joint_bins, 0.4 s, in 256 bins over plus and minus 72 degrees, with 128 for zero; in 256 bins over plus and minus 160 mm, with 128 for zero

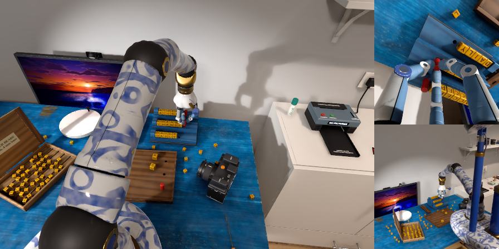R joints 10 59 -3 65 3 56 -103, 645 -125 89, 1 -1 -100, 1 100 -1, 8, tips 0 -12 146, 11 6 146, -11 6 146. Torso joints 589. Base. Camera -78 -167 731, 73 3 -68, 7 -100 3

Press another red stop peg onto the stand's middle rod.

128 129 128 128 128 128 128 9 128 134 123 121 124 122 136 124 122 128 128 128 128
